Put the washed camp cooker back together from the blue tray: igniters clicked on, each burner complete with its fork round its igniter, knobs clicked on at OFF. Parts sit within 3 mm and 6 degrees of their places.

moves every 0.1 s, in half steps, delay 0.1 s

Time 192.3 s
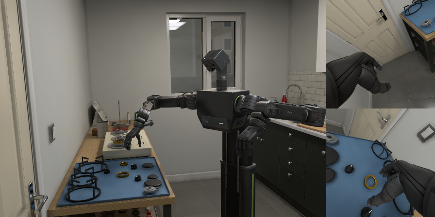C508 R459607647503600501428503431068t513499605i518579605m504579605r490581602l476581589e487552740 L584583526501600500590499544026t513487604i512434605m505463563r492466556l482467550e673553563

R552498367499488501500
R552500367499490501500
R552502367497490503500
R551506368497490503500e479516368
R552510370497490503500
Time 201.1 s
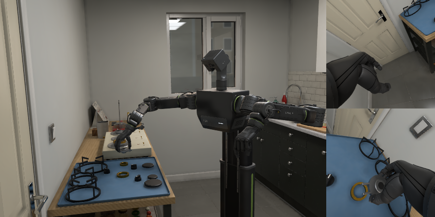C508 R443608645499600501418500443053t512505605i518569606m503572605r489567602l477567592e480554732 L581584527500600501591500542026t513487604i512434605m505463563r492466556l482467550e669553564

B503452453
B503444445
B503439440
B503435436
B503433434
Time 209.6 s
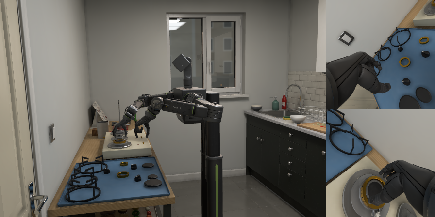C508 R424609736500600499403500477062t513502605i518576606m503577605r490577602l477577591e465557819 L472583621501600500600499491026t513487604i512434605m505463563r492466556l482467550e568553608

R534508359500486500500e463478372
R534516362501486501500t500497500i500503500m500503500r500503500l499504498e473484368
R532524363501486501500e483494364
R531538368499486501500e494514370
R529554375499488501500e505536378
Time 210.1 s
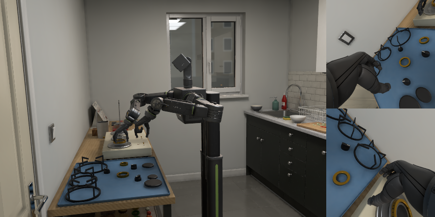C508 R431613707500600500406500467067t513500605i518579606m503579605r490580602l477578591e457552793 L472583621501600500600499491026t513487604i512434605m505463563r492466556l482467550e568553608

R526570392499490501500e514548390
R521580418499490501500
R515580447t500503500i500497500m500497500r500497500l500501500
R509568475499494501500t500505500i500498500m500498500
R504550490t500501500i500500499m500499500r500499500
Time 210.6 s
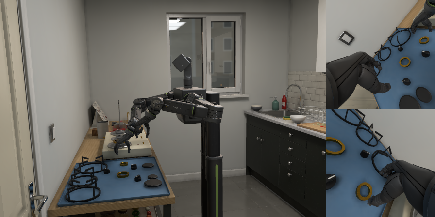C508 R435627688500600500408500460065t513500605i518578606m503578605r490579602l477578591e459560772 L472584621500600500600500491026t513487604i512434605m505463563r492466556l482467550e568553608

Rt500503500i500499500m500499500r500499500
Rt500499500
hold
R503500503t500499500
hold
hold
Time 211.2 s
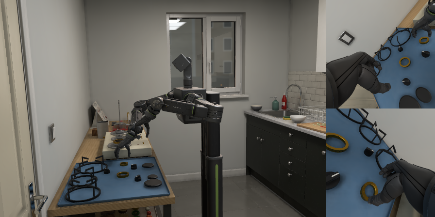C508 R436632687499600500409499459062t513502605i518576606m503577605r490577602l477579590e461564770 L472583621500600500600500491026t513487604i512434605m505463563r492466556l482467550e568553608

hold
hold
R501498504
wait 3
R503512506
R503528506
R504548504e509522489
R504558504
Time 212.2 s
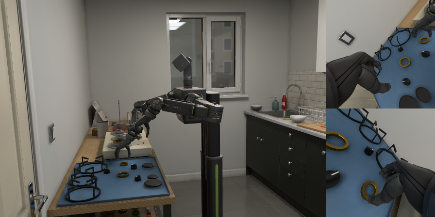C508 R435634687499600500409499459062t513502605i518576606m503577605r490577602l477579590e461566770 L472583621500600500600500491026t513487604i512434605m505463563r492466556l482467550e568553608

R503554503
R503544503
hold
R503512503
hold
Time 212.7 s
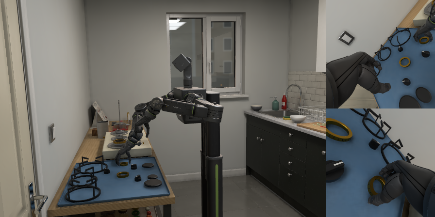C508 R436644688499600500409499459062t513502605i518576606m503577605r490577602l477579590e463571768 L472583621500600500600500491026t513487604i512434605m505463563r492466556l482467550e568553608

Rt500502500i500498500m500497500r500498500l500498501
Rt500504500i500496500m500495500r500496500l500496501
Rt500504500m500495500r500496500
Rt500504500i500496500m500495500r500495500l500496501
R501498501t500504500i500496500m500495500r500495500l500494500
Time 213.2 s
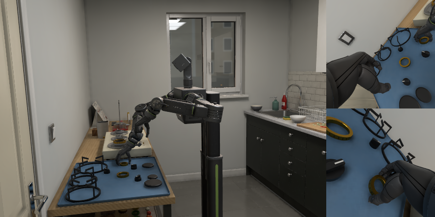C508 R436644688499600500409499459056t513505605i518573606m503573605r490574602l477575591e463571768 L472583621500600500600500491026t513487604i512434605m505463563r492466556l482467550e568553608

Rt500504500i500496500m500495500r500495500
Rt500504500i500496500m500495500r500495500l500495500
Rt500499500i500495500m500501500r500495500l499495500
Ri500495500m500501500r500495500l499494500
Rt500503500i500499500m500499500l500497500
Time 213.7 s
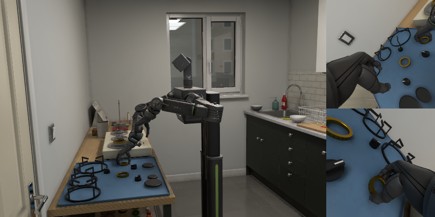C508 R436644688499600500409499459049t513507605i518568606m503569605r490567602l477568592e463571768 L472583621500600500600500491026t513487604i512434605m505463563r492466556l482467550e568553608

Rt500512499i500497499m500496499
Rt501520498i500494499m500494499
Rt501520498i500492499r500497499
Rt501520498i499490499m500493499l500499500
Ri499489499m500492499l500498500
